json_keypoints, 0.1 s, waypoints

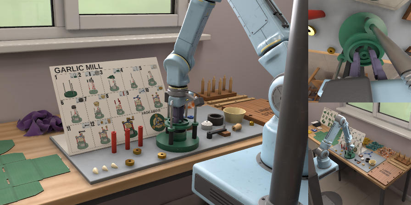R 476 51 863, 0 0 -100, 41 -91 0, 22. Base. Camera -412 693 1252, 81 -50 -29, -52 -85 1
{"arm": {"points": [475.6, 50.6, 983.0, 467.3, 70.1, 863.0, 484.7, 31.9, 862.9]}, "base": [0.0, 0.0, 0.000]}

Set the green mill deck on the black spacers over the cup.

{"arm": {"points": [475.9, 50.5, 982.3, 466.5, 72.4, 862.4, 485.7, 29.4, 862.3]}, "base": [0.0, -0.6, 0.000]}
